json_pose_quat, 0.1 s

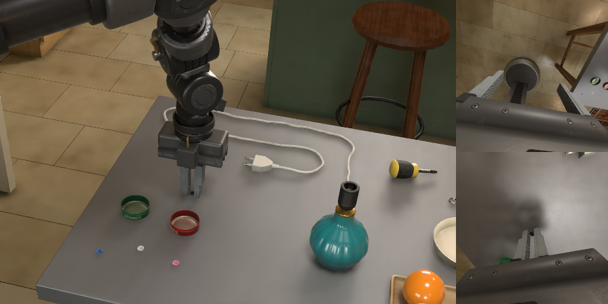R 473 -525 12, 0 -1 -100, 0 -100 1, 10. L 455 -50 278, 0 0 -100, 0 -100 0, 110. Camera -395 -759 739, 80 16 -58, 23 -97 5
{"right": {"position": [0.473, -0.525, 0.012], "rotation": [0.003, 1.000, 0.001, 0.000], "gripper": 0.010}, "left": {"position": [0.455, -0.050, 0.278], "rotation": [0.000, -1.000, 0.000, 0.000], "gripper": 0.110}}

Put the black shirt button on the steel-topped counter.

{"right": {"position": [0.473, -0.524, 0.012], "gripper": 0.040}}
